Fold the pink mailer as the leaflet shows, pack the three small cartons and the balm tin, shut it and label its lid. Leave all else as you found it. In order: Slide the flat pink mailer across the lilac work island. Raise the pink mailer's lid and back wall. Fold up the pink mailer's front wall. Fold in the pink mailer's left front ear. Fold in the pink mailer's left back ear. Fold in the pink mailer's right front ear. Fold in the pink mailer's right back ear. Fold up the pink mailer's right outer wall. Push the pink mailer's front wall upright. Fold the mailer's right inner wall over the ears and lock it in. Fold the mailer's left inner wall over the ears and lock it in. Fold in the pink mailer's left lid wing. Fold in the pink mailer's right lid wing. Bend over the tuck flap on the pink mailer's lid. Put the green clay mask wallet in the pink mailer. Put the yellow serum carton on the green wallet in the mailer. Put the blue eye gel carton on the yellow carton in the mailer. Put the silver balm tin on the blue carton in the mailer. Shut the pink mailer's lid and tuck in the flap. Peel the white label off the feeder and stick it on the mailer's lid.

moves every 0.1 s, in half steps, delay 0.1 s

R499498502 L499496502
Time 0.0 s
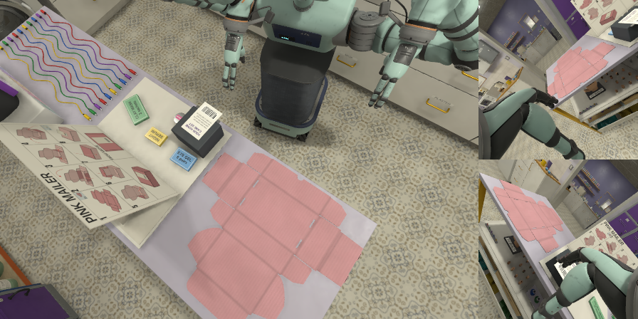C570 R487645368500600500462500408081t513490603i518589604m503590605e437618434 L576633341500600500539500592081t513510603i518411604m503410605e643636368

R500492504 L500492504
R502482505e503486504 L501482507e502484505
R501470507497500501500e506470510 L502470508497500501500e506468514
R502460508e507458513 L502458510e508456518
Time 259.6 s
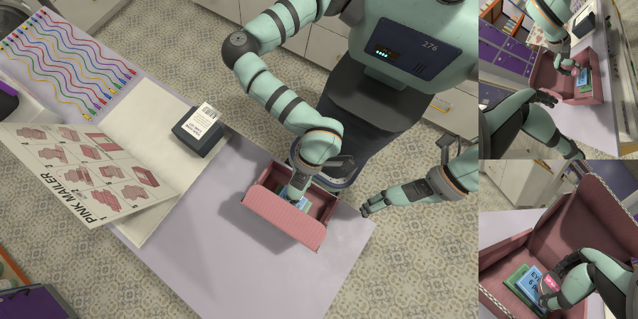C570 R523667279501600501443501418039t513507605i517558605m504558605e493619360 L570639269506598480598498520081t513511603i518411604m503410605e659607259

R498526504
R497514505
R498504504
hold
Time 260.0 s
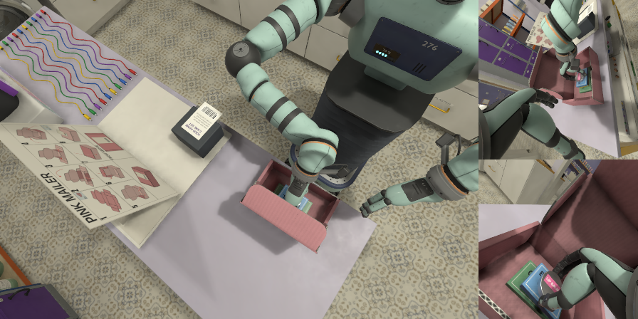C570 R523672279501600500443500418039t513507605i517558605m504558605e493621360 L570639269505598480598499520081t513511603i518411604m503410605e660607259

hold
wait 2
R498498504
R497498505
hold
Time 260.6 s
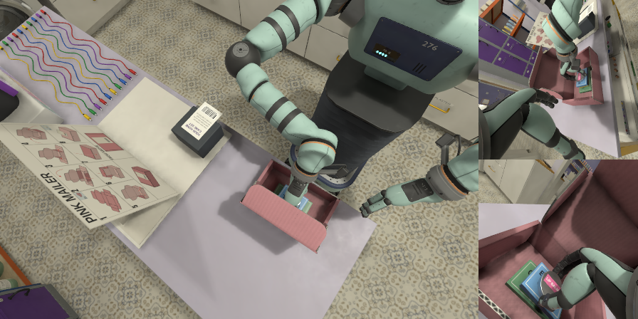C570 R523672279501600500443500418039t513507605i517558605m504558605e493622360 L570639269505598480598498520081t513511603i518411604m503410605e660607259

R500496504
hold
hold
Rt500506500i500496500m500498500
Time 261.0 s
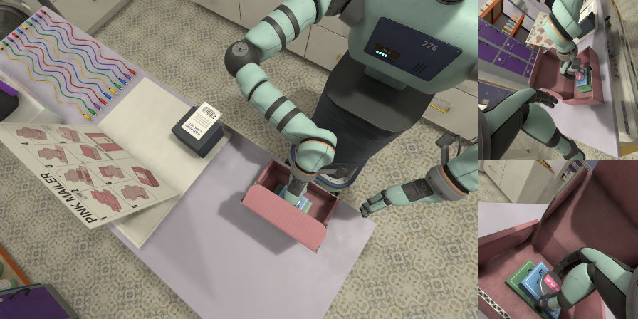C570 R522672279501600500443500418039t513507605i517558605m504558605e493622360 L570639269506598480598498520081t513511603i518411604m503410605e659607259

Rt500501500i500499500m500499500
Rt500499500i500501500m500501500
Rt500498500i500502500m500502500
Rt500498500i500502500m500503500
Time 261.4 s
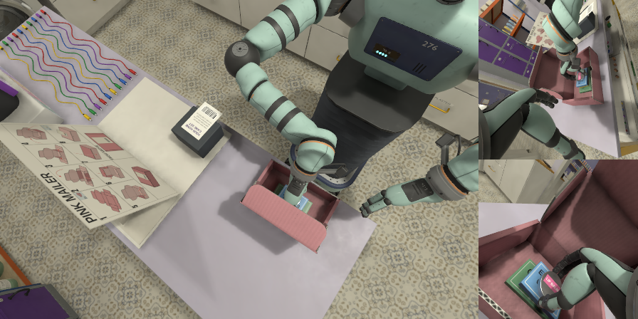C570 R522672279501600500443500418042t513505605i517560606m503560605e493622360 L570639269505598480598498520081t513511603i518411604m503410605e660607259

Rt500498500i500503500m500503500
Rt500494500i500511500m500511500
Rt500496500i500512500m500512500
Rt500499500
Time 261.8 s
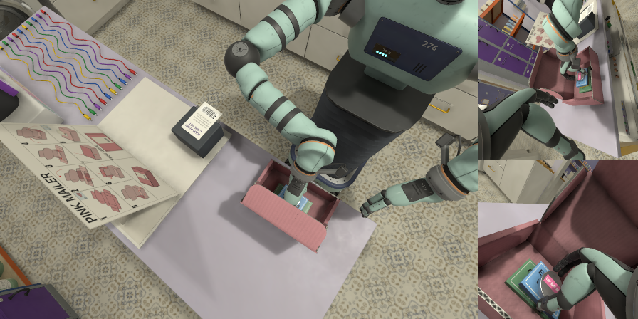C570 R522672279501600500443500418056t513501605i517569606m503569605e493622360 L570639269505598480598498520081t513511603i518411604m503410605e660607259

Rt500503500
Rt500504500
hold
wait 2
R501452512t500501500 L498448512t500495501i500510501m500505500
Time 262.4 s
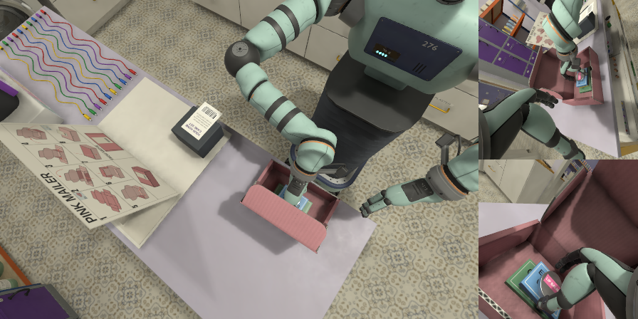C570 R522672279501600500443500418057t513504605i517573606m503573605e493622360 L570639269505598480598498520081t513511603i518411604m503410605e660607259

R498410529 L489400521499498502500t500490501i500515501m500511500
R497414562 L464398524504488509500t500489501i500509501m500512500
R495438590502500501500t500496500i500504500m500504500 L436418518514480516500t500489500i500506500m500511500
R481462603t500491500i500510500m500510500 L409454506518474521500t500490501i500508500m500502500
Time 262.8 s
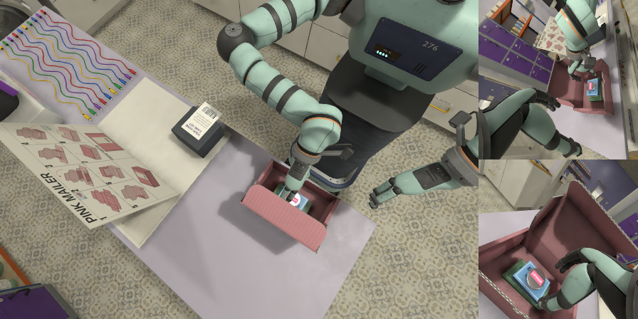C570 R522656291500600500443500418058t513504605i517574606m503574605e487611369 L562620273500599486596504528063t513499605i518424605m504423605e650596260

R466478602502500496500t500486499i500511500m500515500 L392490494517472523500t500499500i500503500m500501500
R439488592502496476500t500489498i500511498 L386504489518470526500t500495500i500504500m500502500
R418496577501492455500 L385506491518470526500t500500499i500498500
R402506548499488443500t500497499 L386508493517470527500
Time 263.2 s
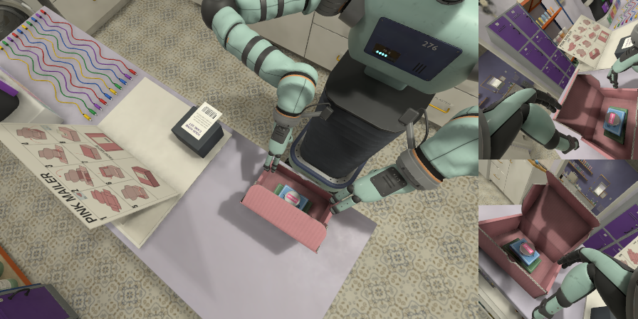C570 R510654311518598501447510416081t513491603i518588605m503589605e478609396 L536619271485599499585513550054t513493605i518429605m504425605e631599260

R393516513495486436500 L388508493517470527500t500502500
R401528470494488435500 L388508488517470527500
R418538433495488436500 L389510486518470526500
R445544421496488439500 L397510488516472525500
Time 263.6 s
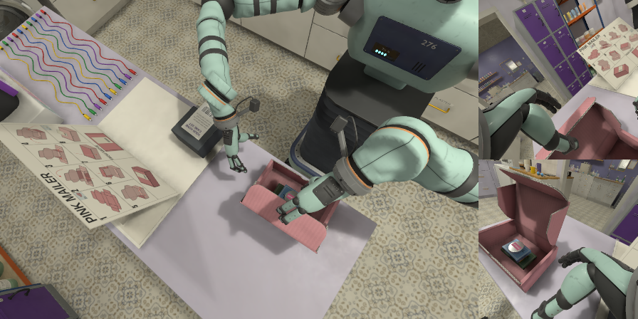C570 R490659306563577502466530411081t513489603i517589604m503589605e478621399 L510621270467594507568519570056t513495605i518427605m504426605e612604266

R468546420496490444500 L405508490515474524500
R508544425497492460500 L437504496508482518500
R553540431499494481500 L477500501502492510500
R563526454500498496500
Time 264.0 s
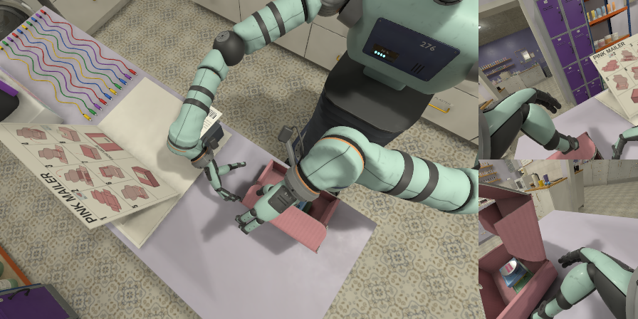C570 R490668289585553505483536408081t513489603i517589604m503589605e486633376 L495622268455589509556520580056t513495605i518427605m504426605e601607273

R543508491500500500500
R520500509
R507498508 L499500502500500500500
L500500500
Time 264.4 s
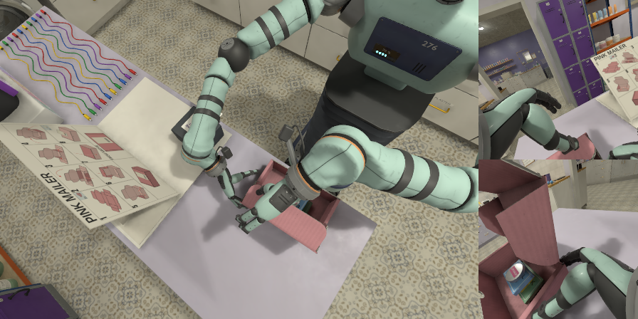C570 R496670288585553505483536408081t513489603i517589604m503589605e486635377 L495622268455589509556521580056t513495605i518427605m504426605e601607273

hold
hold
hold
hold
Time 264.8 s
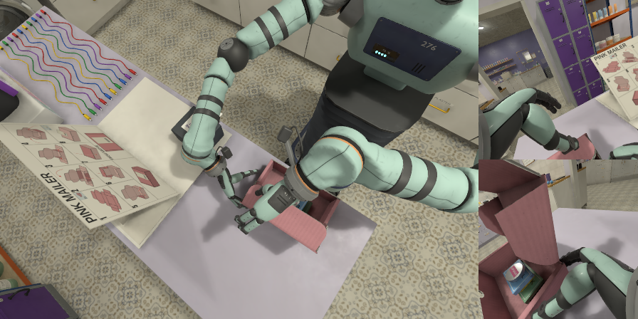C570 R496670288585553505483536408081t513489603i517589604m503589605e486635377 L495622268455589509556521580056t513495605i518427605m504426605e601607273

R506496501 L505494503
R507496499
R504496500
hold
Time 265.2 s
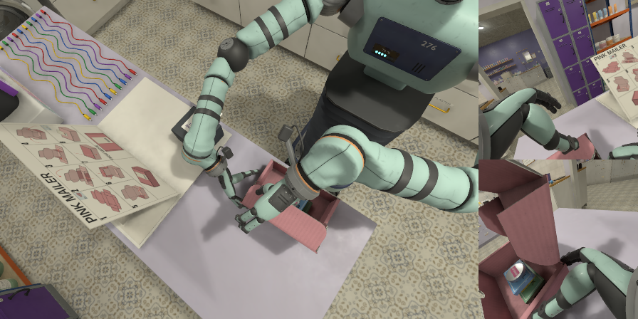C570 R496670288585553505483536408081t513489603i517589604m503589605e486635377 L495622268455589509556521580056t513495605i518427605m504426605e601607273

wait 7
L510514507505498496500
L517532518511498492500
L532536542520498488500
L548534564527500483500
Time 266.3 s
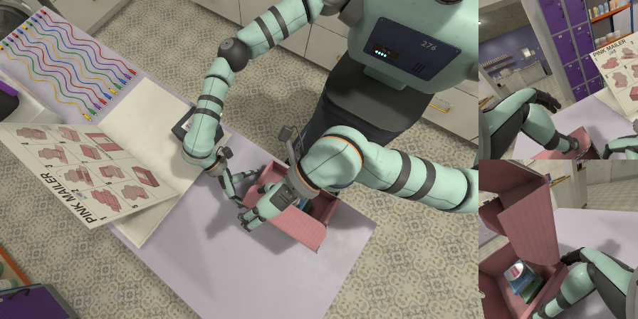C570 R496670288585553505483536408081t513489603i517589604m503589605e486635377 L498627272458590514556514582056t513495605i518427605m504426605e602609272

L549544569532500478500
L546554563530500478500
L541558556
L535558546500500500500t500501500i500498500m500499500
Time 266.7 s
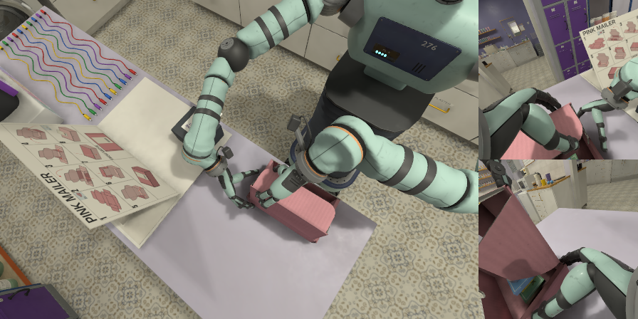C570 R496670288585553505483536408081t513489603i517589604m503589605e486635377 L508638286471590532555489582057t513496605i518427605m504425605e605613270

L525552534486500509500
L517544523483500511500
L512538516482500513500t499499500
L507534508483502511500t499500500i500498500m499500500
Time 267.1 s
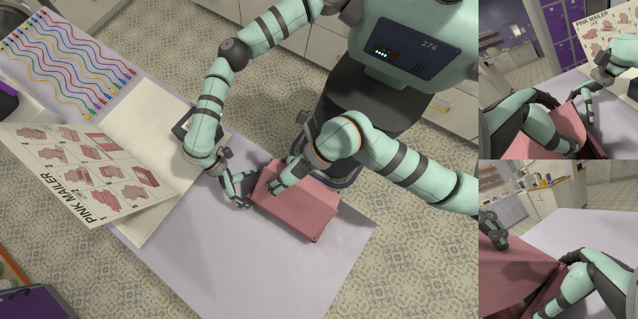C570 R496670288585553505483536408081t513489603i517589604m503589605e486635377 L512649293465591523556501583063t513499604i518425605m504422605e608620268

L502532501490502506500m499501501
L499530497
L499518497
Lt500497500m499504500
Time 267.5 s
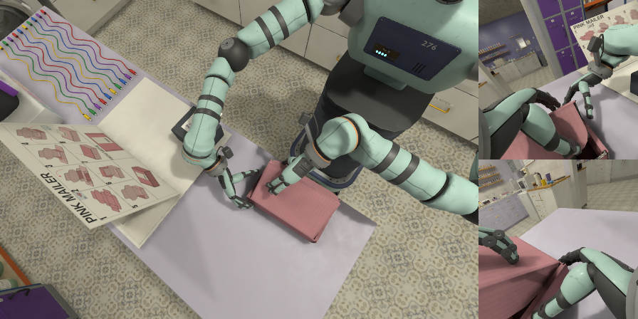C570 R496670288585553505483536408081t513489603i517589604m503589605e486635377 L512655293461590517556509582067t513501604i518423605m504420605e608624269

L501502498i500502500m499501500
Lt500491501i500505500m499502500
Lt500490501i500505500m499503500
Lt500491501
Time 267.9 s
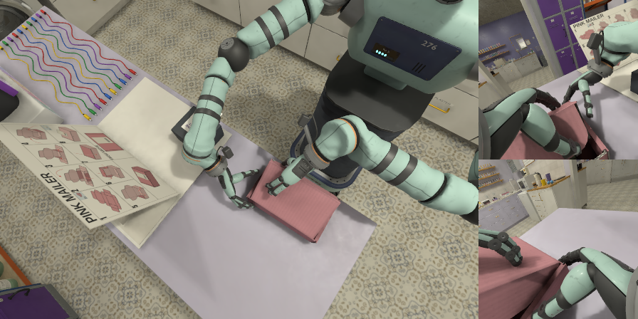C570 R496670288585553505483536408081t513489603i517589604m503589605e486635377 L512656293461590517556509582065t513500604i518425605m504419605e608625269

Lt500494501
Lt500496501
Lt501498500i500502501m499502501
Lt501499500
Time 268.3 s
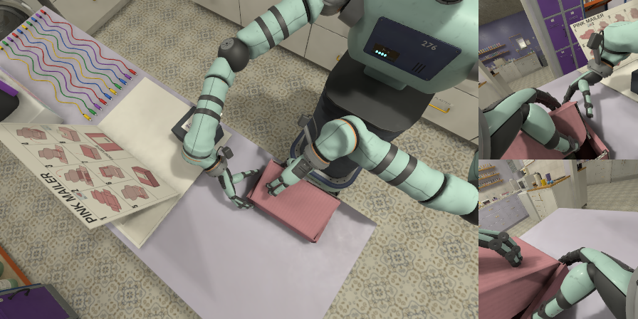C570 R496670288585553505483536408081t513489603i517589604m503589605e486635377 L512656293461590517556509582062t512497605i518425605m504420605e608625269

Lt501496500i499504501m499504501
Li499504500
hold
Lt500495500
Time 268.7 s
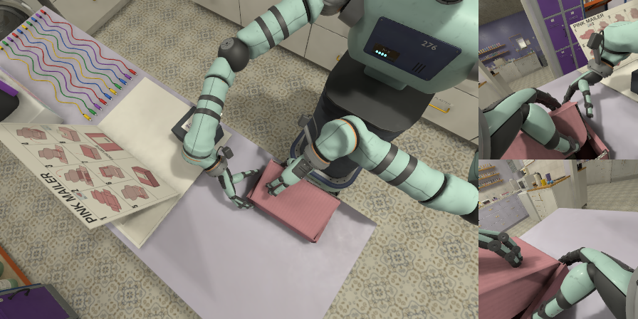C570 R496670288585553505483536408081t513489603i517589604m503589605e486635377 L512656293461590517556509582062t513498605i518426606m504420605e608625269

Lm500504500
Li500503500
Lm500502500
hold
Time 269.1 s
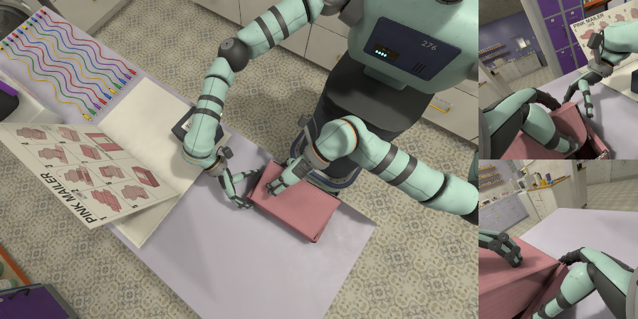C570 R496670288585553505483536408081t513489603i517589604m503589605e486635377 L512656293461590517556509582061t513497605i518426606m504420605e608625269

Lt500497500i500502500
Lt500499500i500501500
Lm499501500
Lt500499500i499500500
Lt500499500
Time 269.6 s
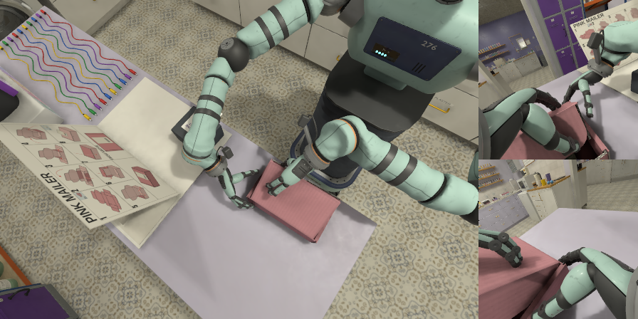C570 R496670288585553505483536408081t513489603i517589604m503589605e486635377 L512656293461590517556508582063t513498605i518425605m504419605e608625269

Lt500500501
Lt500499500
Li500501500m500502500
Lt500493500i500504500m500504500
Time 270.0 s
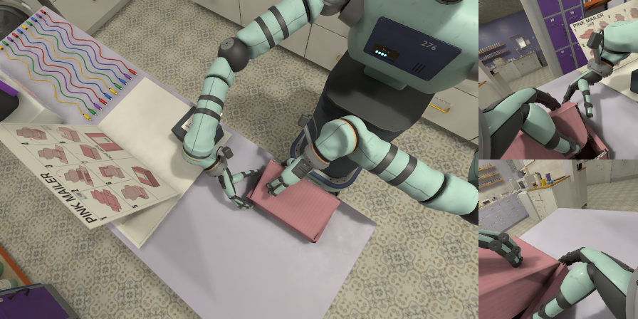C570 R496670288585553505483536408081t513489603i517589604m503589605e486635377 L512656293461590518556508582065t513499605i517425605m504419605e608625269

hold
Lt500493500
hold
hold
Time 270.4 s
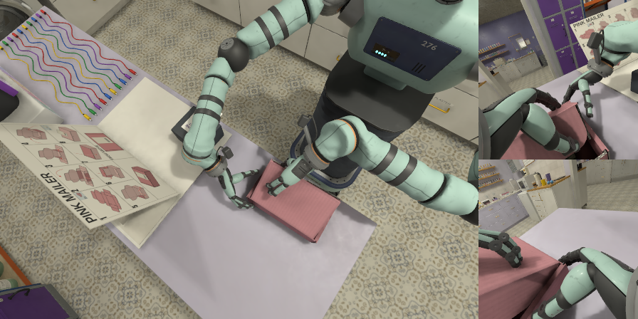C570 R496670288585553505483536408081t513489603i517589604m503589605e486635377 L512656293461590518556508582061t513497604i518426605m504420605e608625269

Lt500497500i500502500m499502500
Lt500499500i500501500
hold
Lt500500501i500501500m500501501
Li500500501
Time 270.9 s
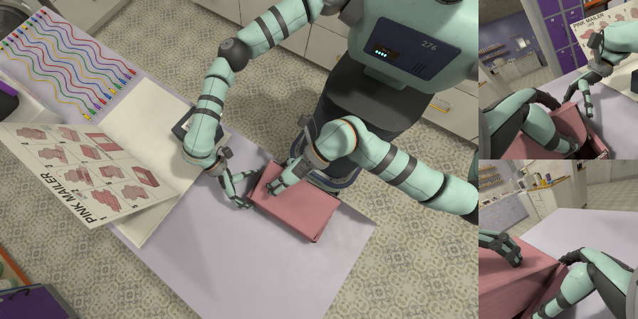C570 R496670288585553505483536408081t513489603i517589604m503589605e486635377 L512656293461590518556508582062t513498604i518425605m504420605e608625269

Lt500499500
Lt500497500i500501500m499503500
Lt500493500i500505500m499504500
hold
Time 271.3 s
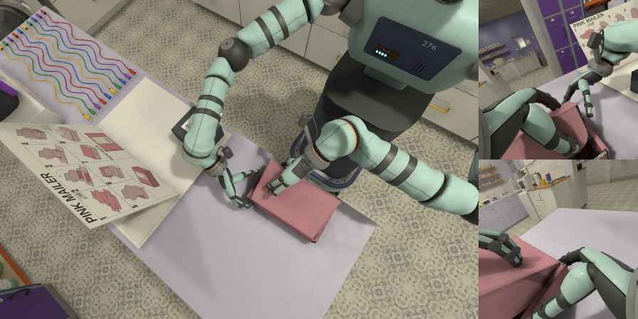C570 R496670288585553505483536408081t513489603i517589604m503589605e486635377 L512656293461590518556508582064t513499605i518425606m504420605e608625269

hold
Lm500503500
hold
hold
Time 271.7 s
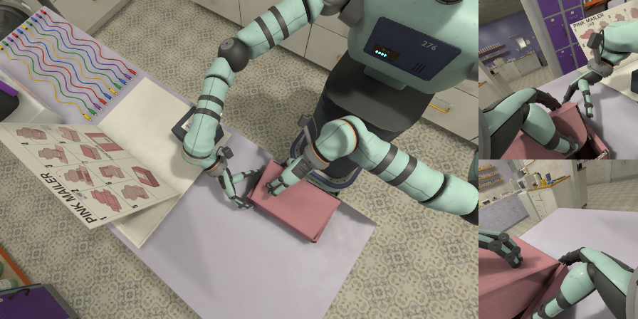C570 R496670288585553505483536408081t513489603i517589604m503589605e486635377 L512656293461590518556508582061t513497605i518426606m504420605e608625269

L504510502492500507500t500497500i499502500
L506520506482500513500t500498500i499501500m499502500
L509522509480500512500t500499500
L507520508485500510500i500499500m499501501
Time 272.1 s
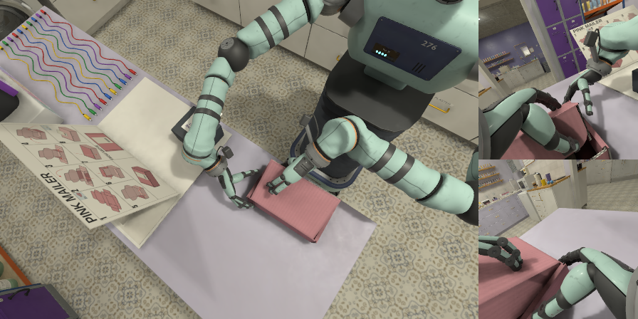C570 R496670288585553505483536408081t513489603i517589604m503589605e486635377 L513659294454589508555521581062t513498604i518426606m504420605e609629269

L505516507t500499500
L506510506501500498500t500499500m500501500
L507512508505500496500t500499500m500501500
L508516511508500493500t500499500m500501500
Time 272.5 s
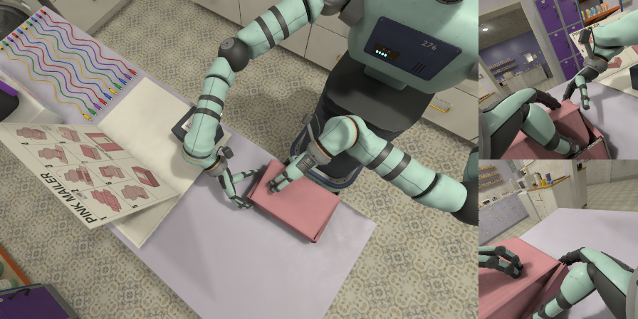C570 R496670288585553505483536408081t513489603i517589604m503589605e486635377 L514662295453588506555524580065t512499604i518425606m504417605e610631269

L507510508515500490500t500501500i500499500m500501500
L504500505521500486500t500503500i500498500m500501500e497484496
L502494501527500483500t500504500i500497500m499501500
L501492498529500479500t500506500i500493500m499498501
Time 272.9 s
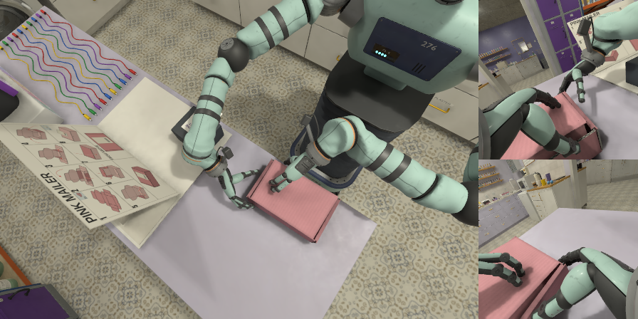C570 R496670288585553505483536408081t513489603i517589604m503589605e486635377 L515663297462590519556506582070t512501604i518423606m505414604e609629269

L501492498530500478500t500505500i500493500
L500488491522500480500i500494500m498499501
L500476462478500486500
L501468435437500491500
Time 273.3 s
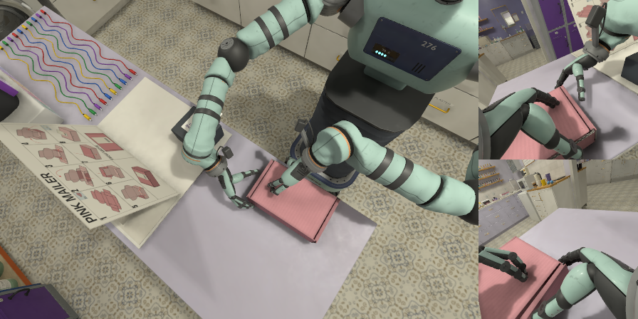C570 R496670288585553505483536408081t513489603i517589604m503589605e486635377 L515660293475594525556493583080t512506604i518415606m504412605e607623269

L502488454450500496500m500502500
L503514486m500503500
L504522497496500500500
L503518499m500502500
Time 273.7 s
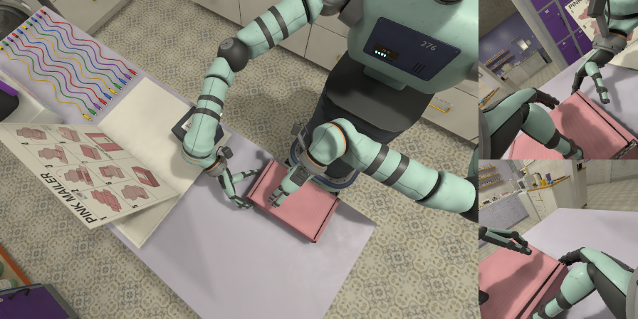C570 R496670288585553505483536408081t513489603i517589604m503589605e486635377 L515662286477597503556510582079t512506604i518415606m503414605e606622270

L503512499
L504510502
hold
hold
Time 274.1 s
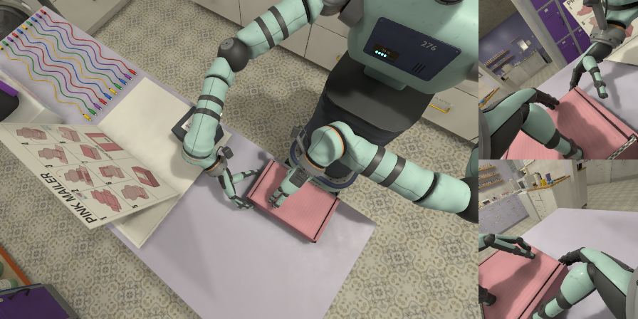C570 R496670288585553505483536408081t513489603i517589604m503589605e486635377 L515664286477597503556510582078t512506604i518415606m503415605e606623270

hold
L503498499
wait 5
Lt500499501
hold
hold
